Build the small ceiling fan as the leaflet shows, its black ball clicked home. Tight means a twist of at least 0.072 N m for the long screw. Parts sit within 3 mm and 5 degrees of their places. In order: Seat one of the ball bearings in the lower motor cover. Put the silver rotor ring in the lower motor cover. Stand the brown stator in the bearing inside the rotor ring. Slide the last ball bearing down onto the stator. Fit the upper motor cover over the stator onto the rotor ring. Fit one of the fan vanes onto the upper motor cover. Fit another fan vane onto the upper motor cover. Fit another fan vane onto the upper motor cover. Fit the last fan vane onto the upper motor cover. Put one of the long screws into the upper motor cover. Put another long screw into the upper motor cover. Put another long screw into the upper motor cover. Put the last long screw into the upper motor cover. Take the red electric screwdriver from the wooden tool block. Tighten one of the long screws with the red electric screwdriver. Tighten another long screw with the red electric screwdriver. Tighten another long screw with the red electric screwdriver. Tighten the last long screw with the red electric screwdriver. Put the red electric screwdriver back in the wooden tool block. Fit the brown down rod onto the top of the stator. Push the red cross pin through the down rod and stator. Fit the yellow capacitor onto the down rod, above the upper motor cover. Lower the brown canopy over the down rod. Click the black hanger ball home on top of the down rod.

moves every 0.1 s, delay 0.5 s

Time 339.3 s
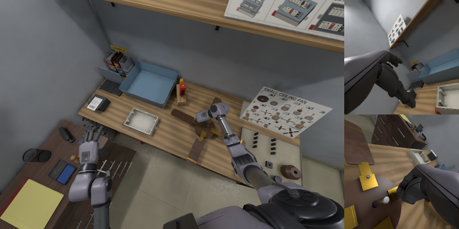C566 R555705324502600506401502486000t515543622i521550624m505550624r488543556l472540551e587645249 L414645282490571570510571430096t515512623i526395624m505394625r484394622l460398603e443643155 E482566

Ri500503500m500502500
hold
hold
hold
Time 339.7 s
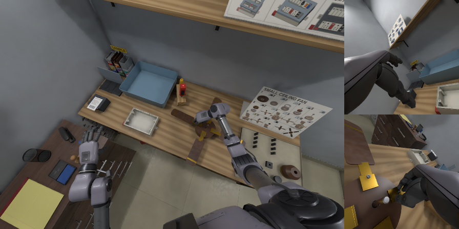C566 R555705324502600506401502486022t515528624i522565625m505566625r489541562l473538557e587645249 L414645282490571570510571430096t515512623i526395624m505394625r484394622l460398603e443643155 E482566

R500492500
R500484500
R500482500
R500485500
R500491500
hold
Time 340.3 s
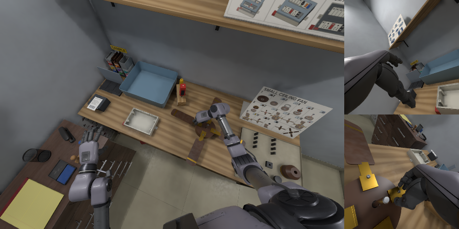C566 R555705324502600506401502486031t515524625i523570625m505570625r489540566l473537560e587645249 L414645282490571570510571430096t515512623i526395624m505394625r484394622l460398603e443643155 E482566

hold
hold
Rt500496501i500505502m500502501r500499501
Rt500485502i501517503m500511502r500498514l500499505
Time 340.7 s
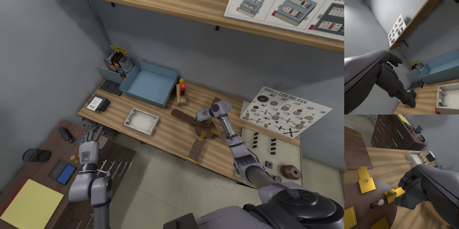C566 R554698324502600506401503486031t515524625i523570625m505570625r489540566l473537560e589644249 L414645282491571570510571430096t515512623i526395624m505394625r484394622l460398603e443643155 E482566

Rt500473500i502524501m500522502r500507537l500501527
Rt500470497i503529497m500528500r497544553l496525546
Rt500477496m500523499r495561542l489557540
Rm500516498r496552518l488560518
Rt500495499
Rm500504499r499513498l497516494
